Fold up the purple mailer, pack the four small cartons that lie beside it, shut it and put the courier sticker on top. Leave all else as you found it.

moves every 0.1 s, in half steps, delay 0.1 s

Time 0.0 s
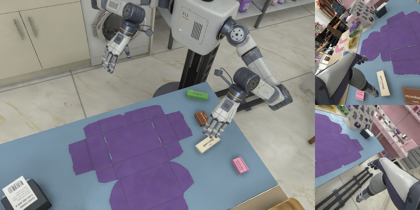C555 R474703447500600500437500422096t515488623i521606624m504606625r487607622l472604602e444681532 L574713382500600500563500577096t515512623i521394624m504394625r487393622l472396602e654714420

hold
R500498500 L500498500
R500492500e500492500 L500492500e500492500
R500482500e500482500 L500484500e500482500
R500474500e500474500 L500474500e500474500
R500468500e500466500 L500466500e500466500
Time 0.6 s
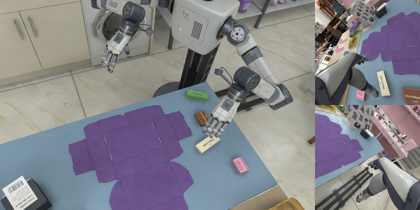C555 R474702447500600500437500422096t515488623i521606624m504606625r487607622l472604602e444679532 L574712382500600500563500577096t515512623i521394624m504394625r487393622l472396602e654712420

R500460500e500460500 L500458500e500460500
R500452500e500454500 L500452500e499456498
R500448500e502454499 L500448500e497456497
R500450500e502454499 L500450500e497456497
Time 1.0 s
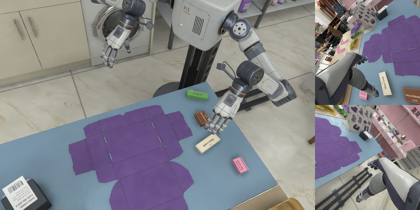C555 R474694447500600500437500422096t515488623i521606624m504606625r487607622l472604602e444671532 L574704382500600500563500577096t515512623i521394624m504394625r487393622l472396602e653705419

R500456500e500458500 L500456500e497458499
R500458500e500458500 L500460500e500458500
R500460500e500460500 L500460500e501458502
R500456500e500456500 L500456500e500456500
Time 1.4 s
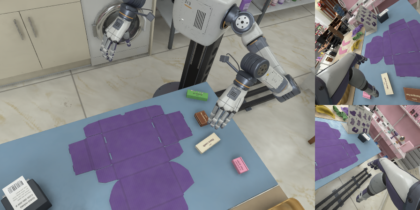C555 R474684447500600500437500422096t515488623i521606624m504606625r487607622l472604602e444662532 L574694382500600500563500577096t515512623i521394624m504394625r487393622l472396602e653696419

R500458500e500456500 L500456500e500456500
R500456500e500456500 L500456500e500456500
R500458500e500458500 L500458500e503456501
R500458500e500458500 L500460500e501458502
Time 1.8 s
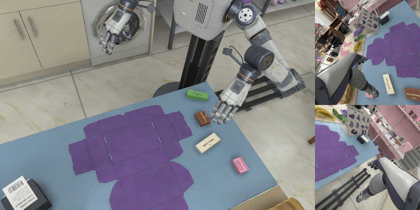C555 R474675447500600500437500422096t515488623i521606624m504606625r487607622l472604602e444653532 L574685382500600500563500577096t515512623i521394624m504394625r487393622l472396602e653687419

R500456500e500454500 L500456500e501456502
R500452500e500452500 L500454500e500452500
R500450500e500452500 L500450500e499452498
R500454500e500456500 L500454500e499456498
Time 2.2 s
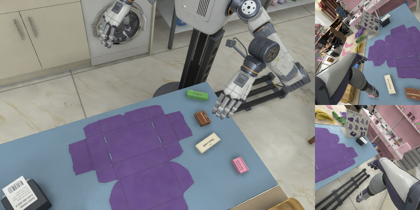C555 R474666447500600500437500422096t515488623i521606624m504606625r487607622l472604602e444644532 L574676382500600500563500577096t515512623i521394624m504394625r487393622l472396602e653677419

R500462500e500460500 L500460500e500460500
R500462500e500460500 L500462500e501460502
R500458500e500458500 L500458500e501456502
R500450500e500452500 L500450500e500452500
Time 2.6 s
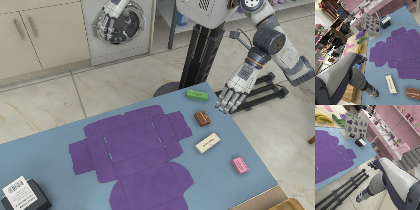C555 R474657447500600500437500422096t515488623i521606624m504606625r487607622l472604602e444635532 L574667382500600500563500577096t515512623i521394624m504394625r487393622l472396602e653669419

R500450500e500450500 L500450500e500452500
R500452500e500452500 L500452500e500452500
R500454500e500452500 L500454500e500452500
R500454500e500454500 L500456500e503454501
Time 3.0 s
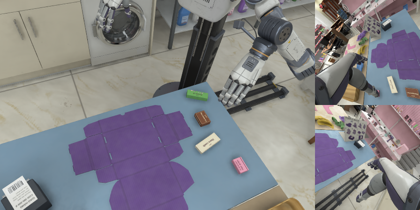C555 R474647447500600500437500422096t515488623i521606624m504606625r487607622l472604602e444626532 L574657382500600500563500577096t515512623i521394624m504394625r487393622l472396602e653659419

R500454500e500454500 L500456500e500454500
R500456500e500456500 L500456500e500456500
R500456500e500456500 L500454500e500456500
R500454500e500454500 L500454500e500454500
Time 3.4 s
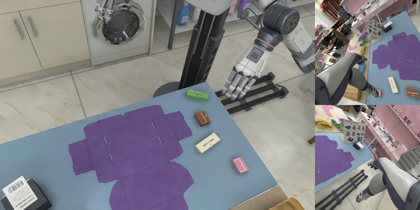C555 R474638447500600500437500422096t515488623i521606624m504606625r487607622l472604602e444616532 L574648382500600500563500577096t515512623i521394624m504394625r487393622l472396602e653650419

R500454500e500454500 L500454500e500454500
R500458500e500456500 L500458500e503454501
R500466500e499460503 L500464500e503458503
R500474500e499468503 L500474500e506466504
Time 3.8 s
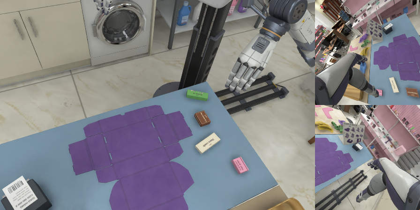C555 R474629447500600500437500422096t515488623i521606624m504606625r487607622l472604602e444607532 L574639382500600500563500577096t515512623i521394624m504394625r487393622l472396602e653641419

R500482500e498478501 L500482500e503478503
R500490500 L500490500
R500496500
hold
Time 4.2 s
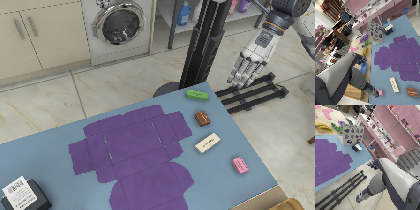C555 R474625447500600500437500422096t515488623i521606624m504606625r487607622l472604602e444602532 L574635382500600500563500577096t515512623i521394624m504394625r487393622l472396602e654636420

hold
hold
B501500501
B504498505
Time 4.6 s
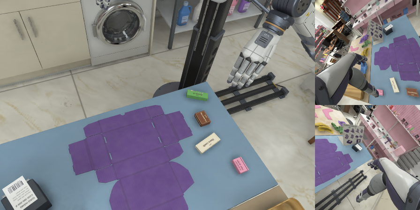C555 R474625447500600500437500422096t515488623i521606624m504606625r487607622l472604602e444602532 L574635382500600500563500577096t515512623i521394624m504394625r487393622l472396602e654636420

B509495513
B515492523
B522489532
B528485539
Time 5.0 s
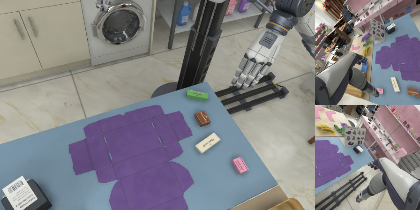C555 R474625441500600500441500420096t515488623i521606624m504606625r487607622l472604602e441602526 L577635380500600500560500580096t515512623i521394624m504394625r487393622l472396602e654636421

B533480547
B538476555
B543471561
B547466567
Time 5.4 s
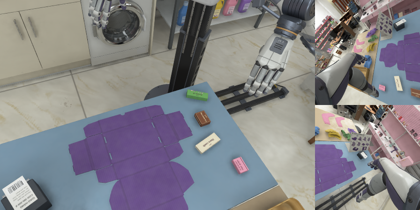C555 R473625421500600500452500412096t515488623i521606624m504606625r487607622l472604602e430602503 L584635375500600500548500588096t515512623i521394624m504394625r487393622l472396602e655636426

B549461572
B550455577
B549450579
B549446582
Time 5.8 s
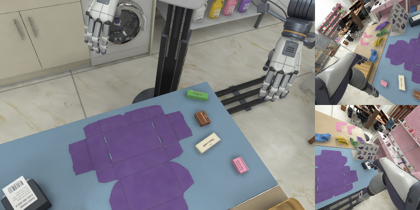C555 R474625394500600500472500404096t515488623i521606624m504606625r487607622l472604602e415602466 L591635372500600500528500596096t515512623i521394624m504394625r487393622l472396602e651636437

B548441584
B544438584
B539436583
B534436582
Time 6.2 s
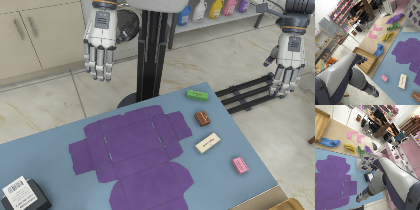C555 R477625370500600500496500400096t515488623i521606624m504606625r487607622l472604602e403602426 L596635377500600500505500600096t515512623i521394624m504394625r487393622l472396602e639636453

B529437579
B525438576
B520441572
B514447566
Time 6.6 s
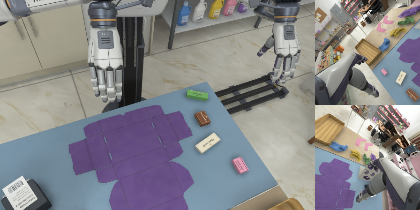C555 R482625355500600500518500402096t515488623i521606624m504606625r487607622l472604602e398602391 L596635389500600500482500598096t515512623i521394624m504394625r487393622l472396602e622636472

B510452560
B507456555
B505462547
B503470539
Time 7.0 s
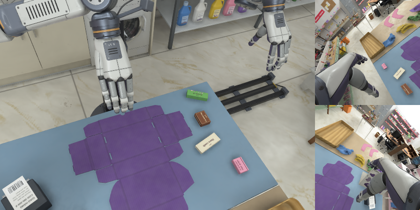C555 R487625349500600500535500406096t515488623i521606624m504606625r487607622l472604602e398602369 L594635402500600500466500594096t515512623i521394624m504394625r487393622l472396602e604636488

B501477530
B500483522
B500490513
hold
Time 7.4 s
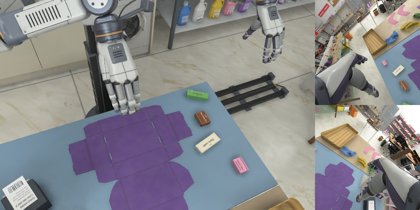C555 R489625348500600500542500409096t515488623i521606624m504606625r487607622l472604602e400602359 L592635409500600500458500591096t515512623i521394624m504394625r487393622l472396602e594636497

hold
hold
hold
hold
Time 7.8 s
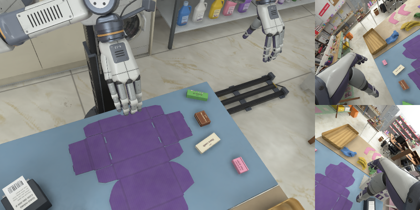C555 R490625348500600500542500409096t515488623i521606624m504606625r487607622l472604602e400602358 L593635410500600500458500591096t515512623i521394624m504394625r487393622l472396602e593636498

hold
hold
R503502501501500497500
R508508504507502495500
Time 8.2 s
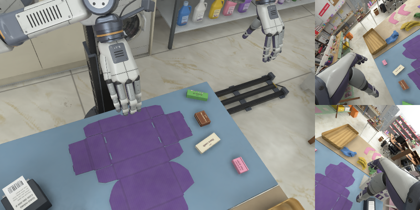C555 R490625348500600500542500409096t515488623i521606624m504606625r487607622l472604602e400602358 L592635410500600500458500591096t515512623i521394624m504394625r487393622l472396602e593636498

R513516508512506492500
R519522510518508485500e496512499
R522528515524512479500e494516500
R526534518530514477500e494522500
